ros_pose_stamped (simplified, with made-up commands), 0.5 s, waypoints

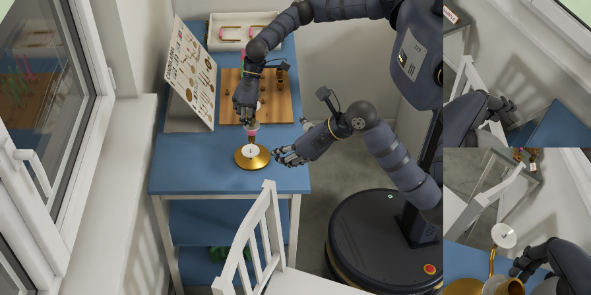R 588 -92 198, 0 -1 -100, 55 84 -1, 36, tips 15 21 124, 24 72 125, 6 72 125, -10 40 66, -22 39 59. L 551 218 394, 25 -80 -55, -75 -52 42, 96, tips 15 12 123, 21 -106 124, 4 -106 125, -13 -107 122, -28 -104 102. Base. Camera 843 1122 1332, -9 -69 -72, -98 18 -6
right_pose: {position: {x: 0.5879, y: -0.0920, z: 0.1983}, orientation: {x: 0.286, y: 0.958, z: -0.004, w: 0.002}}
right_gripper: {position: 0.0359}
right_thumb: {thumb_x: 0.0147, thumb_y: 0.0212, thumb_z: 0.1241}
right_index: {index_x: 0.0236, index_y: 0.0718, index_z: 0.1252}
right_middle: {middle_x: 0.0062, middle_y: 0.0722, middle_z: 0.1254}
right_ring: {ring_x: -0.0096, ring_y: 0.0400, ring_z: 0.0657}
right_little: {little_x: -0.0215, little_y: 0.0389, little_z: 0.0592}
left_pose: {position: {x: 0.5512, y: 0.2184, z: 0.3941}, orientation: {x: 0.819, y: -0.321, z: 0.298, w: 0.372}}
left_gripper: {position: 0.0960}
left_thumb: {thumb_x: 0.0150, thumb_y: 0.0120, thumb_z: 0.1231}
left_index: {index_x: 0.0211, index_y: -0.1056, index_z: 0.1242}
left_middle: {middle_x: 0.0040, middle_y: -0.1062, middle_z: 0.1253}
left_ring: {ring_x: -0.0126, ring_y: -0.1069, ring_z: 0.1215}
left_little: {little_x: -0.0281, little_y: -0.1044, little_z: 0.1022}
base: {forward: 0.0000, left: 0.0000, turn_left: 0.000}

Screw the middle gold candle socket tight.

right_pose: {position: {x: 0.5876, y: -0.0908, z: 0.1984}, orientation: {x: -0.204, y: 0.979, z: -0.004, w: 0.002}}
right_thumb: {thumb_x: 0.0148, thumb_y: 0.0222, thumb_z: 0.1241}
right_index: {index_x: 0.0236, index_y: 0.0716, index_z: 0.1252}
right_middle: {middle_x: 0.0061, middle_y: 0.0708, middle_z: 0.1255}
right_ring: {ring_x: -0.0097, ring_y: 0.0400, ring_z: 0.0658}
right_little: {little_x: -0.0214, little_y: 0.0388, little_z: 0.0597}
left_pose: {position: {x: 0.5510, y: 0.2188, z: 0.3942}, orientation: {x: 0.819, y: -0.321, z: 0.298, w: 0.372}}
